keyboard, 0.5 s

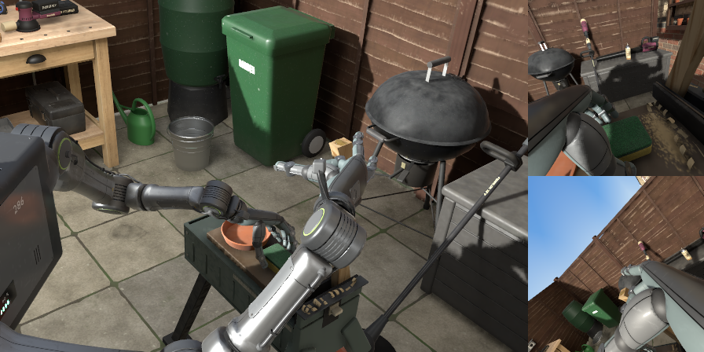R 120 538 921, -48 17 86, 86 -9 50, 92, tips 18 -13 147, 30 154 132, 7 40 112, -21 172 116, -33 123 122. L 94 1038 1232, 35 89 -29, -78 10 -62, 82, tips 18 -6 148, 25 -105 149, 5 -106 149, -15 -107 145, -32 -107 130. Camera 1920, 3 54 84, 100 -5 0

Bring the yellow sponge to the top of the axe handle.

L> r1 s1
